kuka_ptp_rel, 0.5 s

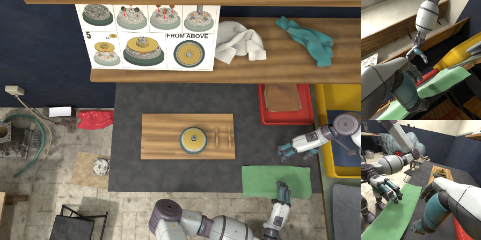R joints 116 35 -108 82 137 -69 -63, 678 -76 112, -34 -6 -94, -19 98 1, 75, tips 21 10 153, 30 106 155, 6 106 155. L joints 64 30 -100 122 -56 -95 93, 527 -58 11, 79 -5 -62, -61 4 -79, 60, tips 21 -18 153, 30 -98 155, 6 -98 154. Torso joints 452. Base. Camera 458 383 1209, 25 5 -97, 19 -98 0

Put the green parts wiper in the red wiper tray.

R: PTP_REL {A1 0.13, A2 0.04, A3 0.03, A4 0.09, A5 -0.01, A6 -0.01, A7 0.07}
R: GRIP(75.3)
L: PTP_REL {A1 0.61, A2 -0.14, A3 -0.07, A4 1.82, A5 0.36, A6 -1.13, A7 -1.50}
L: GRIP(59.9)
